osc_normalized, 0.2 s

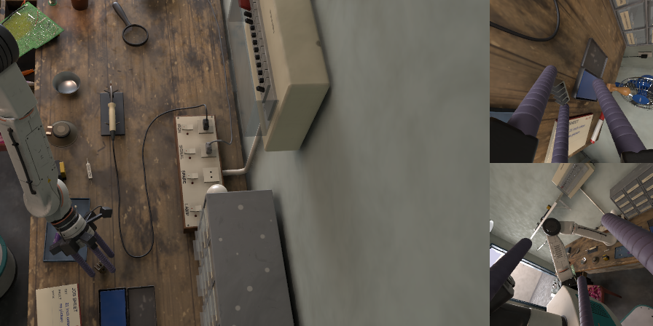R 321 -87 574, 29 95 -8, 96 -29 -5, 116. L 635 294 46, 72 -2 -69, 69 -2 72, 63. Camera 1026 17 1566, -17 44 -88, 78 60 15

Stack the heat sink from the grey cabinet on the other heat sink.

[0.000, 0.000, 0.000, 0.000, 0.000, 0.000, -1.00, 0.000, 0.000, 0.000, 0.000, 0.000, 0.000, -0.10]
